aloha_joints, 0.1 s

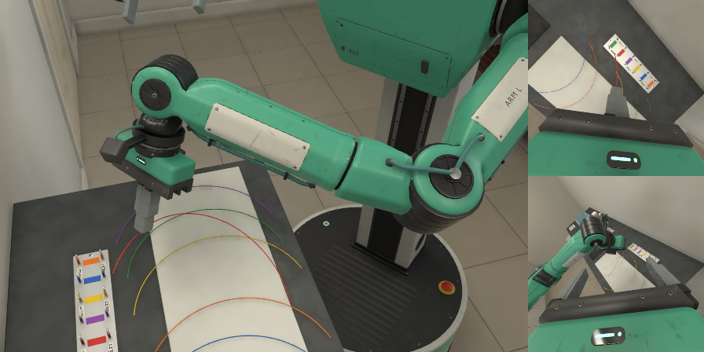R joints 53 61 -17 142 -107 80 54, 477 -228 1238, 74 45 -50, 36 -89 -27, 110. L joints 75 -1 -67 75 -132 98 64, 679 -103 1026, 36 -1 -93, -2 -100 0, 0. Torso joints 656. Camera 1003 358 1621, -58 -44 -68, -60 80 0
[1.303, -0.011, -1.169, 1.314, -2.297, 1.719, 1.109, 0.00, 0.932, 1.073, -0.293, 2.486, -1.862, 1.393, 0.940, 1.00, 0.656]

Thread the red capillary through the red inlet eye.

[1.377, 0.015, -1.130, 1.301, -2.221, 1.711, 0.940, 0.00, 0.933, 1.073, -0.294, 2.486, -1.863, 1.394, 0.940, 1.00, 0.656]
